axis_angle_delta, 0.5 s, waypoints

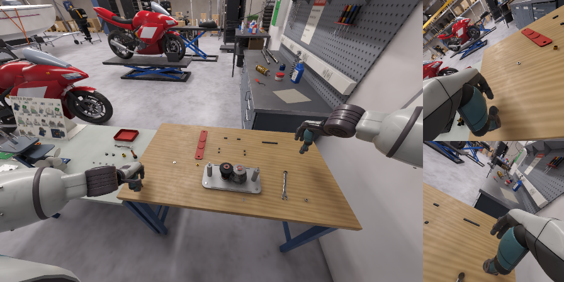R 692 -365 179, 1 -1 -100, 99 -17 1, 68, tips 21 13 153, 34 102 155, 9 102 154. L 466 397 44, 1 0 -100, -96 -27 -1, 10, tips 24 -36 133, 26 -79 135, 9 -54 93. Base. Camera 157 10 670, 71 9 -70, 12 -99 0

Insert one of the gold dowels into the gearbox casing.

right position: 0.0 0.0 -0.1; rotation: -0.38 0.92 -0.09 0.1; gripper: 6.9; thumb: 0.0 0.0 0.0; index: 0.0 0.0 0.0; middle: 0.0 0.0 0.0
left position: -0.5 1.9 -1.7; rotation: 0.00 0.06 1.00 0.7; thumb: 0.0 0.0 0.0; index: 0.0 0.0 0.0; middle: 0.0 -0.1 0.0
base: 0.0 0.0 0.0
